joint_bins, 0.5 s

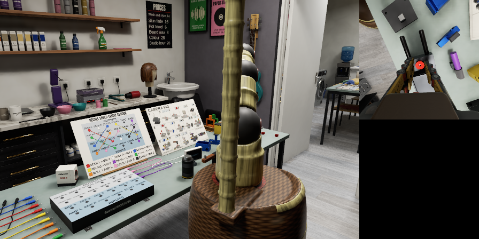R joints 62 48 16 57 0 59 -132, 386 -678 126, 0 0 -100, 94 -35 0, 30. Torso joints 242. Base. Camera -335 766 629, 61 -74 -27, -78 -63 -1

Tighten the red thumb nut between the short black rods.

122 121 132 136 128 123 134 57 128 128 128 128
